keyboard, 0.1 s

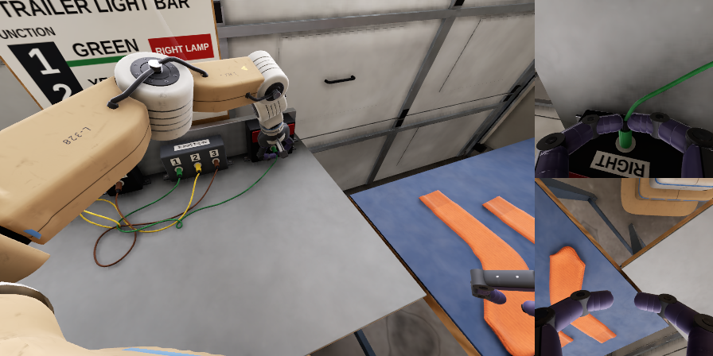R 297 298 75, 6 99 16, -94 0 35, 20, tips 0 -18 130, 0 18 130. L 32 441 536, 13 93 34, -91 25 -32, 3, tips 0 11 130, 0 -8 130. Base. Head 21 45. Camera 478, 0 71 70, 100 0 0

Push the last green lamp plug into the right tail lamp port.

L> z19 thumb 0 1 0 index 0 -3 1
